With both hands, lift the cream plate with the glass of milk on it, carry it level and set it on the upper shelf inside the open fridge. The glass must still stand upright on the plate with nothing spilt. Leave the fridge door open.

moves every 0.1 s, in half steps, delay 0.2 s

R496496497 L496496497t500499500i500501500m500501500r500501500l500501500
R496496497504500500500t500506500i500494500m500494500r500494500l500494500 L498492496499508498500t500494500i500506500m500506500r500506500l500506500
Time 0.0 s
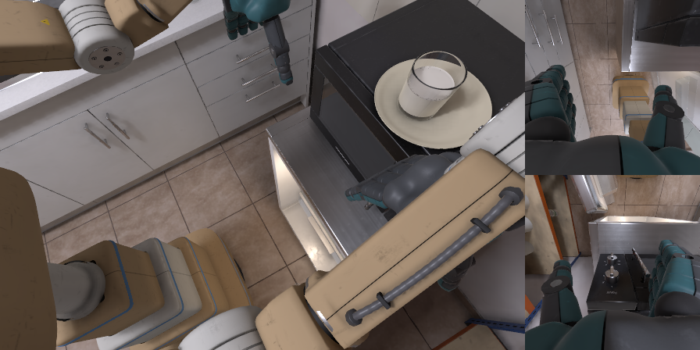C566 R549620278500600499453500588157t500404681i543593684m514593684r486593684l457593684e484580232 L489620384500600501548500412156t500597680i543407683m514407683r486407683l457407683e415582356

R498496496510500502500t500511500i500489500m500489500r500489500l500489500 L503486496498522496500t500488500i500512500m500512500r500512500l500512500
R499496494515502504500t500511500i500489500m500489500r500489500l500489500 L506480495498534492500t500488500i500512500m500512500r500512500l500512500
R499494494518502505500t500510499i500489500m500489500r500489500l500489500 L512476492498544490500t500489500i500511500m500511500r500511500l500511500
R498492492522502505500t500509499i500489500m500489500r500489500l500489500 L511476490499548489500t500490499i500511500m500511500r500511500l500511500
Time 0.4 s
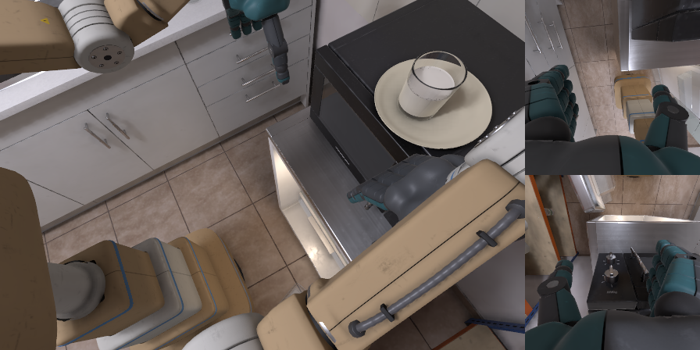C566 R549620278499600504453496588149t500411682i543585684m514585684r486585684l457585684e484580230 L490618384502600500538499408148t500589681i543415684m514415684r486415684l457415684e415582356

R497488495524502504500t500510499i500489499m500489499r500489499l500489499 L514474491498550487500t500490500i500511500m500511500r500511500l500511500
R496486495525504506500t500510499i500490499m500490499r500490499l500490499 L513474490500550487500t500490500i500511500m500511500r500511500l500511500
R495484498527506505500t500510500i500489500m500489500r500489500l500489500 L515474489502550486500t500490500i500511500m500511500r500511500l500511500
R493482499529506504500t500511500i500488500m500488500r500488500l500488500 L515476489503550488500t500490500i500511500m500511500r500511500l500511500
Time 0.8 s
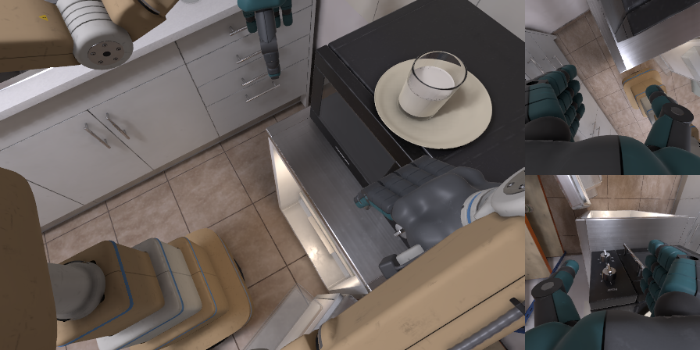C566 R549619277496598520455480587124t500422681i543572684m514572684r486572684l457572684e485582222 L494614382510599496502496400124t500578681i543428684m514428684r486428684l457428684e415581358

R490478498527506505500t500511500i500488500m500488500r500488500l500488500 L514476487503550488500t500490500i500511500m500511500r500511500l500511500
R489476501527506505500t500511500i500488500m500488500r500488500l500488500 L515476486504550485500t500490500i500511500m500511500r500511500l500511500
R486474504527508505500t500511500i500488500m500488500r500488500l500488500 L517480485504550485500t500490500i500511500m500511500r500511500l500511500
R482474504528510507500t500511500i500488500m500488500r500488500l500488500 L516480483506548484500t500490500i500511500m500511500r500511500l500511500
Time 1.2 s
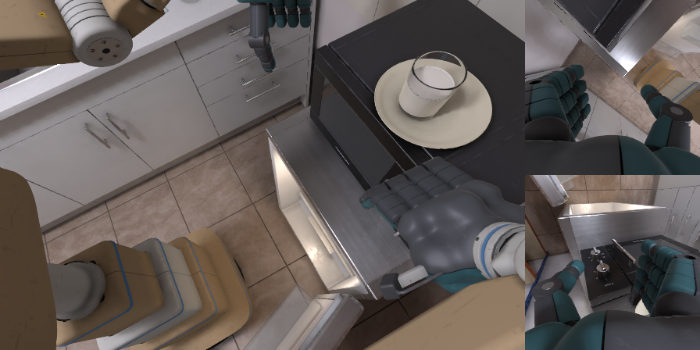C566 R548614278494591542460460582097t500434681i543557683m514557683r486557683l457557683e485585210 L499608379519598493459501409098t500566681i543443684m514443684r486443684l457443684e415580358

R481474507526510508500t500511500i500488500m500488500r500488500l500488500 L517480481508548483500t500490500i500512500m500512500r500512500l500512500
R480474509525510506500t500511500i500489500m500489500r500489500l500489500 L519482480509548482500t500490500i500505500m500505500r500505500l500505500
R480476514525512506500t500511500i500495500m500495500r500495500l500495500 L521484479509548482500t500489500i500505500m500505500r500505500l500505500
R477478517523514507500t500512500i500495500m500495500r500495500l500495500 L522484476510546480500t500489500
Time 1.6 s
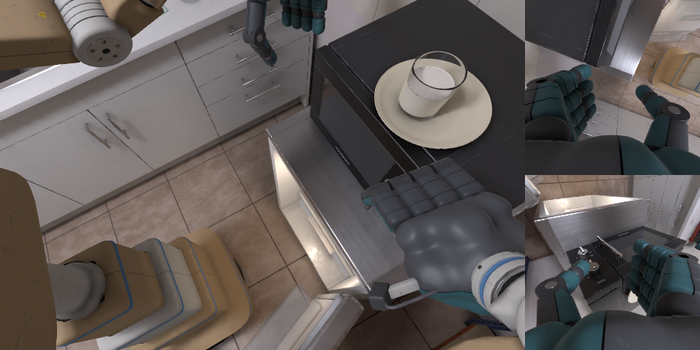C566 R545609280494581559469443576072t500445681i543543684m514543684r486543684l457543684e483588200 L504605375527596490429513431076t500556681i543455684m514455684r486455684l457455684e415580358

R476480520521516508500t500501500i500499500m500499500r500499500l500499500 L525486473510546480500t500496499i500505499m500505499r500505499l500505499
R476482525521516508500t500506499i500495499m500495499r500495499l500495499 L527488467512546479500i500501500m500501500r500501500l500501500
R477486526520518508500t500503500i500499500m500499500r500499500l500499500 L529490464514546478500t500498500i500501500m500501500r500501500l500501500
R478488528520520508500t500505500 L532492460515544475500t500491499i500503500m500503500r500503500l500503500
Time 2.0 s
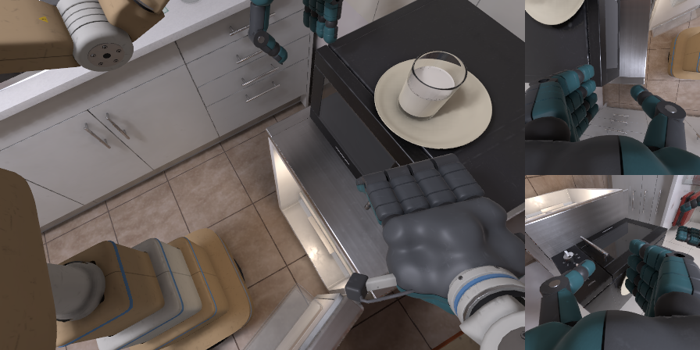C566 R541605284498570571481430569061t500452681i543539684m514539684r486539684l457539684e479593195 L510602369537592487413529461065t500549681i543458683m514458683r486458683l457458683e415582356

R479488530519520507500t500502500i500499500m500499500r500499500l500499500 L537494456517542474500t500497500i500499500m500499500r500499500l500499500
R480490532518520505500t500509498i500496499m500496499r500496499l500496499 L543500446518540472500i500499500m500499500r500499500l500499500
R481490534516520506500t500503500i500501500m500501500r500501500l500501500 L549504435519538469500
R481488531516520506500t500505499i500499500m500499500r500499500l500499500 L549508430517532470500
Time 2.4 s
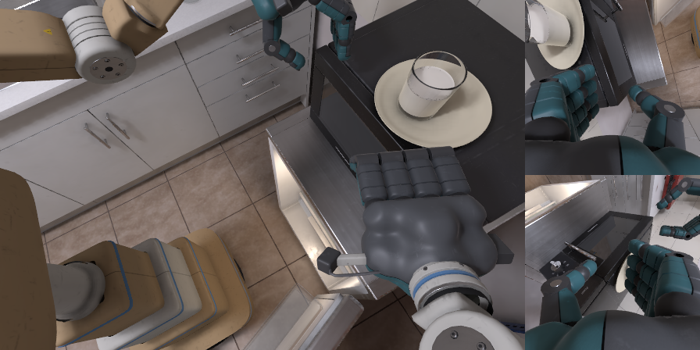C566 R537603291507560580495420560055t500457680i543537683m514537683r486537683l457537683e473600193 L519602359549586484413549496061t500545680i543458684m514458684r486458684l457458684e416586350

R485486529515520504500t500499501i500502501m500502501r500502501l500502501 L545510432514522473500
R488490526515518504500i500501500m500501500r500501500l500501500 L534510442509514478500
R490488525514516502500 L525508455508508483500
R492488520512514501500 L512506474504502489500
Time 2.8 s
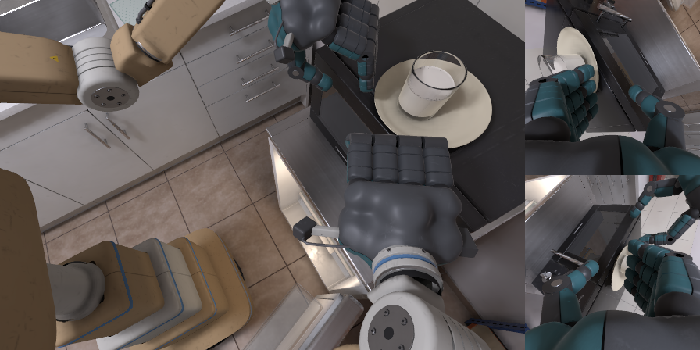C566 R535601297517551584506414551053t500459680i543538684m514538684r486538684l457538684e466606196 L530604345561577482425564517062t500545680i543458684m514458684r486458684l457458684e417592339

R492488517509512500500 L502498490
R493490512507510501500
R494490510504508500500
R494492507504506500500 L496498500
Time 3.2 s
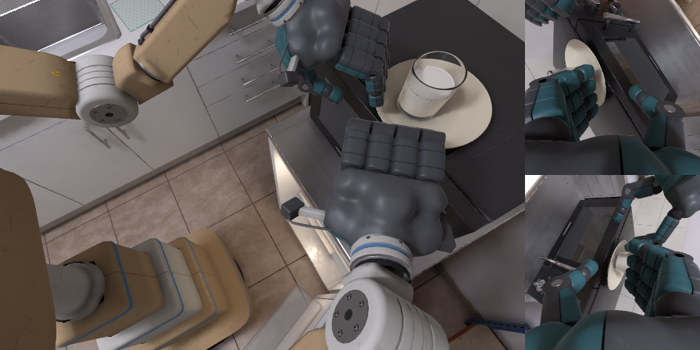C566 R534600301524545586512411544054t500458681i543538683m514538683r486538683l457538683e462610198 L532605341565575483428567519062t500545680i543458684m514458684r486458684l457458684e417594335

hold
hold
hold
hold
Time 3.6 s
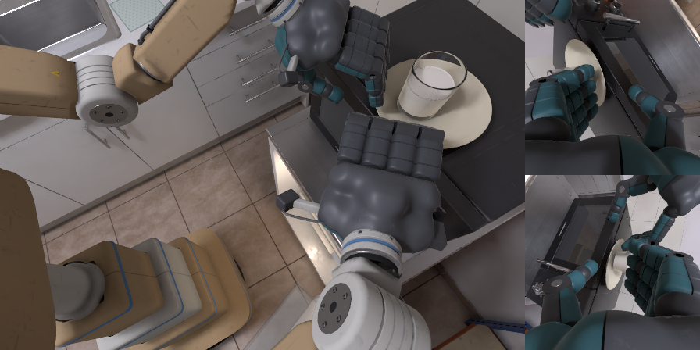C566 R534599302527544586513410541054t500458681i543538683m514538683r486538683l457538683e460611199 L532605341565575483428567519062t500545680i543458684m514458684r486458684l457458684e417594335

hold
R494494501 L492494502
hold
R494496501
hold
R496496502
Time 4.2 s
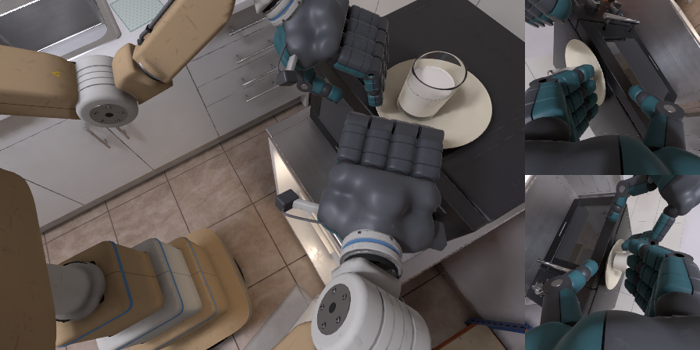C566 R533599302527544586513410542054t500458681i543538683m514538683r486538683l457538683e460611199 L531605341565574483428567519062t500545680i543458684m514458684r486458684l457458684e417595335

hold
L504502503
L512512503
L520518504
L520522504
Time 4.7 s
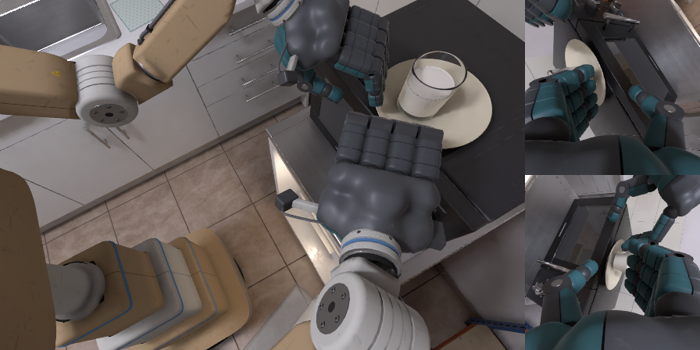C566 R533599302527544586513410542054t500458681i543538683m514538683r486538683l457538683e460611199 L533606341564575483428567519062t500545680i543458684m514458684r486458684l457458684e417594335

L514524502499500498500
L507526501
L500526500
L497522499
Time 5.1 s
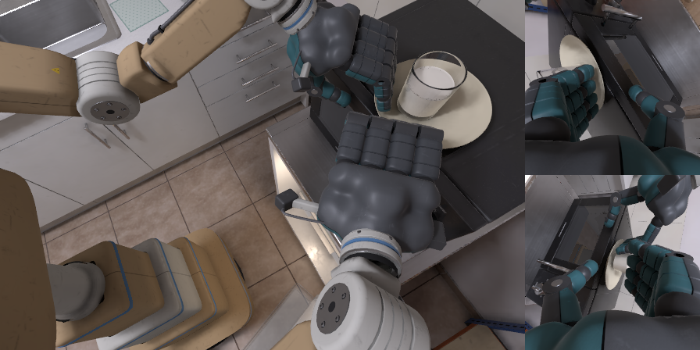C566 R534599302527544586513410542054t500458681i543538683m514538683r486538683l457538683e460611199 L537612342564574482428567519062t500545680i543458684m514458684r486458684l457458684e418593335

L496518500
hold
L493512503i500502500l500502500
L482510504
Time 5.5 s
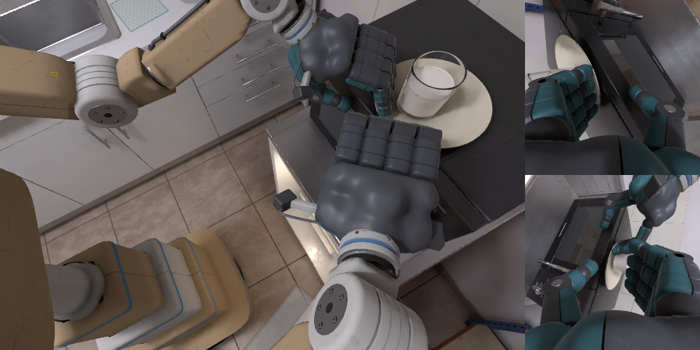C566 R533599302527544586513410542054t500458681i543538683m514538683r486538683l457538683e460611199 L537614342566573483429568519064t500546680i543456684m514456684r486456684l457456684e418594334

L470510507
L459508511i500504499l500504499
L454504511
L454504511i500505499l500505499
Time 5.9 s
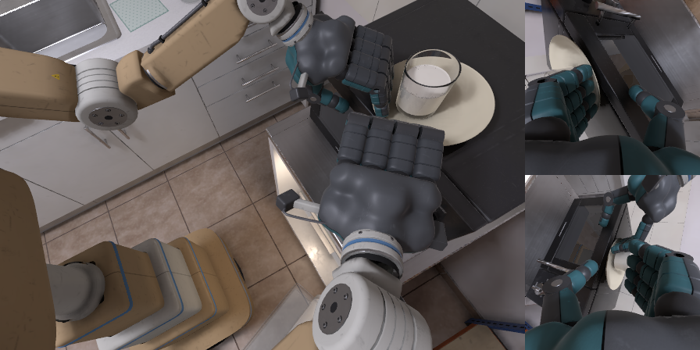C566 R534599302526544586513410542054t500458681i543538683m514538683r486538683l457538683e460611199 L535615342566573483429568519065t500546680i543455684m514455684r486455684l457455684e414597334

R496496500 L454506511i500505499l500505499
L457506512i500506499l500506499
L459508511i500506499l500506499
L460506510i500506499l500506499
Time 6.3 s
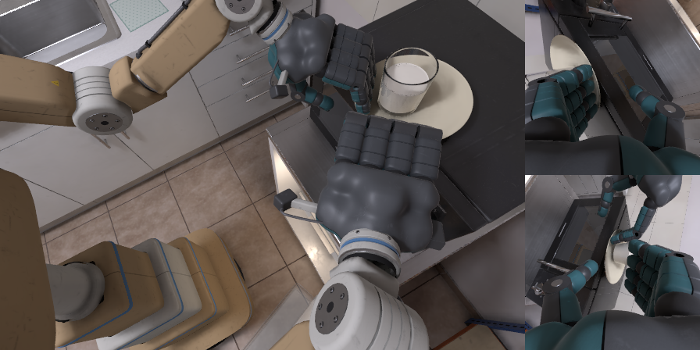C566 R533599302526544586513410542054t500458681i543538683m514538683r486538683l457538683e460611199 L526615344566573483429568519065t500546680i543455684m514455684r486455684l457455684e409602335

L460506510i500506499l500506499
L464504508i500503500l500506499
L474498506
L486486504l500506499
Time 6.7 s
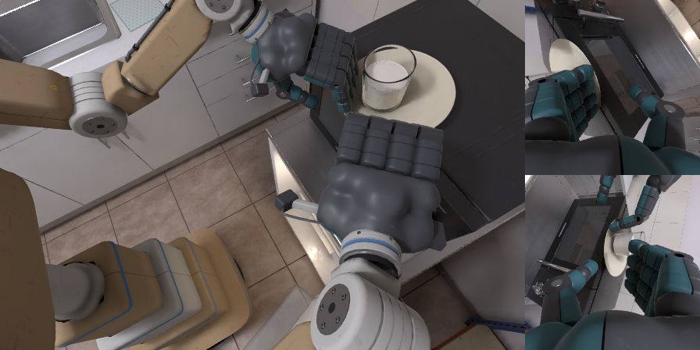C566 R533599302526544586513410542054t500458681i543538683m514538683r486538683l457538683e460611199 L519615346566573483429568519063t500546680i543457683m514457683r486457683l457457683e404606336

L493474503i500502500
L495466503i500501500l500506499
L496470500l500504499
L497484499i500499500l500501500
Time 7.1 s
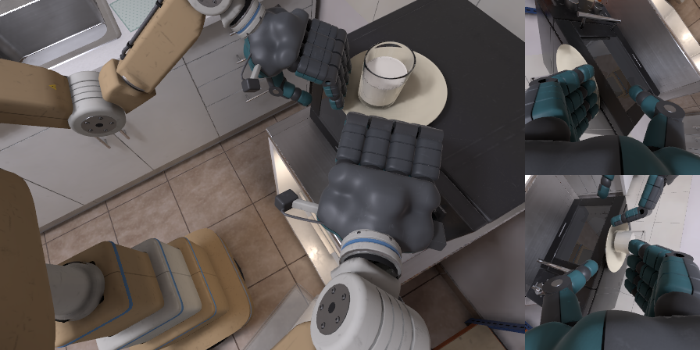C566 R534599302526544586513410542054t500458681i543538683m514538683r486538683l457538683e460611199 L517613347565574483429567519062t500546680i543458684m514458684r486458684l457458684e404605337

Ll500499500
hold
hold
hold
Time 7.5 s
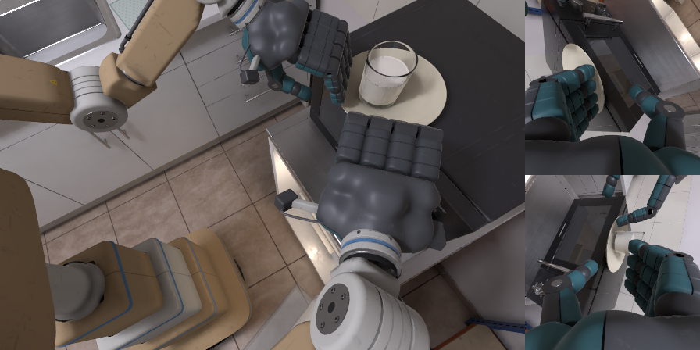C566 R533599302527544586513410542054t500458681i543538683m514538683r486538683l457538683e460611199 L517610347565574483428567519062t500546680i543458684m514458684r486458684l457458684e406603338

R497506508505500497500t500504499i500497500m500497500r500497500l500497500 L498498501496500486500t500496500i500504500m500504500r500504500l500504500
R500516513514500496500t500510499i500491500m500491500r500491500l500491500 L503498501494498474500t500495500i500505500m500505500r500505500l500505500
R499522516517498494500t500512500i500488500m500488500r500488500l500488500 L503502501492496469500t500495500i500505500m500505500r500505500l500505500
R501518515517500494500t500512500i500489500m500489500r500489500l500489500 L504500500491498467500t500495500i500505500m500505500r500505500l500505500
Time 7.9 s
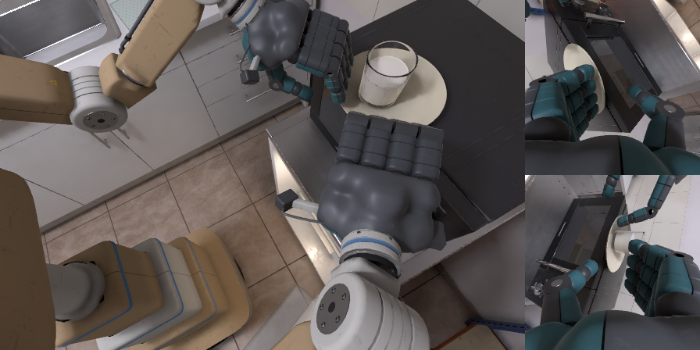C566 R534600303527541587512409539052t500459680i543537683m514537683r486537683l457537683e458613200 L518610347569570481432572518060t500545680i543459684m514459684r486459684l457459684e402607338

R502518514517500494500t500505499i500499500m500499500r500499500l500499500 L504502500493498466500t500495500i500505500m500505500r500505500l500505500
R501518517518500496500t500501500i500499500m500499500r500499500l500499500 L505500502493498466500t500495500i500505500m500505500r500505500l500505500
R501520517518500496500t500501500 L506502499491498467500t500495500i500505500m500505500r500505500l500505500
R501520515517500494500t500509498i500495499m500495499r500495499l500495499 L507504501491498467500t500495500i500505500m500505500r500505500l500505500
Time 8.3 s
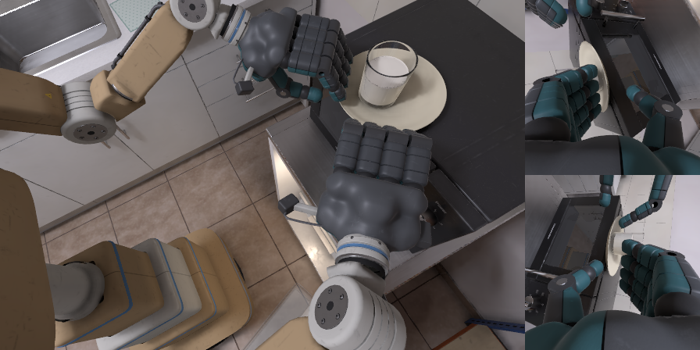C566 R535605306527528592508404527032t500469680i543527683m514527683r486527683l457527683e453616201 L520610347584550479451587512049t500540680i543465684m514465684r486465684l457465684e392613335

R503516516517500494500t500501500i500498500m500498500r500498500l500498500 L509504500493496466500t500495500i500505500m500505500r500505500l500505500
R504516518517502494500t500503500 L508504498493496466500t500495500i500505500m500505500r500505500l500505500
R502516519517500494500t500508497i500496499m500496499r500496499l500496499 L510504498491498467500t500495500i500505500m500505500r500505500l500505500
R502516519516500497500t500501500i500500501m500500501r500500501l500500501 L511504499492498469500t500495500i500505500m500505500r500505500l500505500
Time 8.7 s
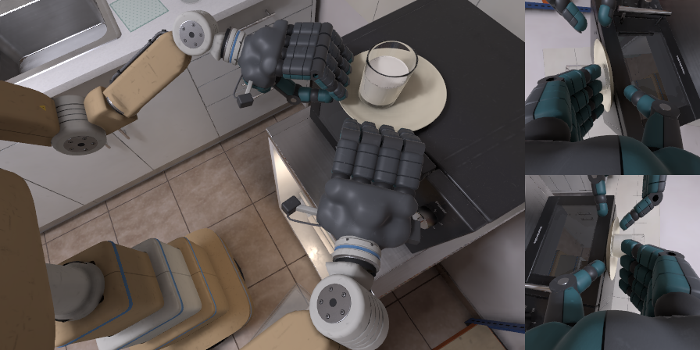C566 R536609310528515595504401514027t500473679i543525683m514525683r486525683l457525683e449618204 L523611347594527479474596506038t500535680i543471684m514471684r486471684l457471684e385618331

R506514522516502497500t500505499i500498500m500498500r500498500l500498500 L512506501493498470500t500495500i500505500m500505500r500505500l500505500
R506512522512502497500t500497502i500501501m500501501r500501501l500501501 L512506501495498476500t500495500i500505500m500505500r500505500l500505500
R502506513505500497500 L505504502498498486500t500495500i500505500m500505500r500505500l500505500
R497498504502500499500 L503496501499498494500t500496500i500505500m500505500r500505500l500505500
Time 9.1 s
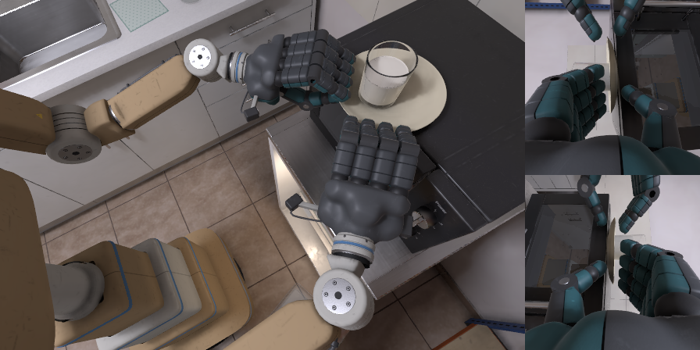C566 R537613314529503596501400503023t500476679i543524683m514524683r486524683l457524683e448619207 L525612347597506479494600500029t500531680i543476683m514476683r486476683l457476683e384619329

Lt500495500i500505500m500505500r500505500l500505500
L504492500i500505500m500505500r500505500l500501500
Lt500495500i500499500m500505500r500505500l500499500
Lt500495500i500499500m500506500r500506500
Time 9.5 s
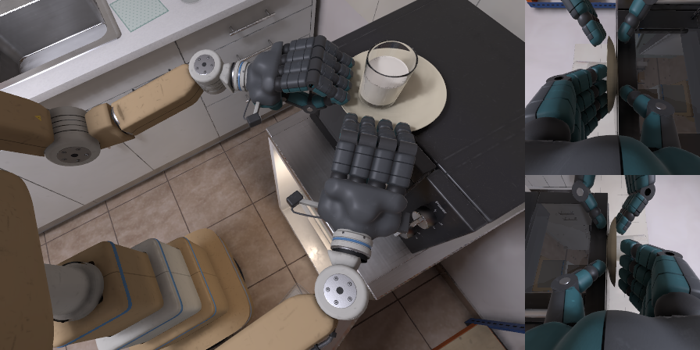C566 R537614316529500596500400500025t500474680i543524684m514524684r486524684l457524684e448618209 L525614347598500479499600498019t500527680i543482684m514482684r486482684l457482684e384619328

Lt500495500
Lt500495500
Lt500494499m500506499r500506499
Lt500494499m500507499r500507499
